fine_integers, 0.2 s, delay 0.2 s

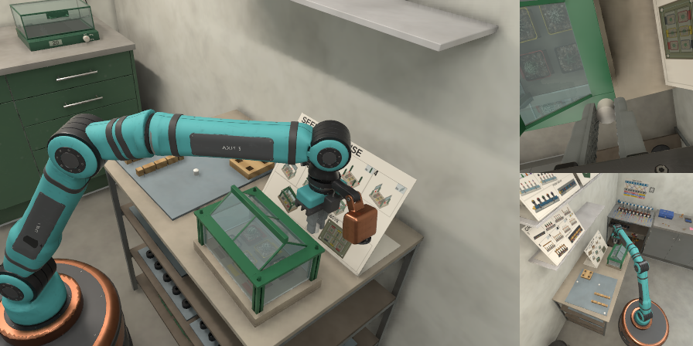R 552 -697 201, 0 0 -100, 98 -19 0, 18. Base. Camera -61 -1062 865, 60 54 -60, 69 -72 4
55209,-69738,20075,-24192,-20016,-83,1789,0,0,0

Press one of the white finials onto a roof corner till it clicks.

54361,-71598,18430,-24219,-20031,-12,0,-1,5,-1
